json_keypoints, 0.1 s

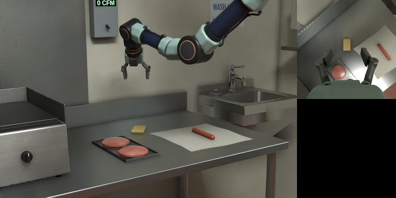R 646 52 248, 41 -34 -84, -64 -77 0, 80. Base. Camera -914 1055 521, 81 -55 -20, -56 -83 -1
{"arm": {"points": [596.8, 93.0, 349.4, 677.8, 90.0, 248.0, 614.2, 13.4, 248.2]}, "base": [0.0, 0.0, 0.000]}

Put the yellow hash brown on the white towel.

{"arm": {"points": [596.8, 92.9, 344.0, 677.8, 90.1, 242.5, 614.2, 13.4, 242.7]}, "base": [-0.2, 0.3, 0.000]}
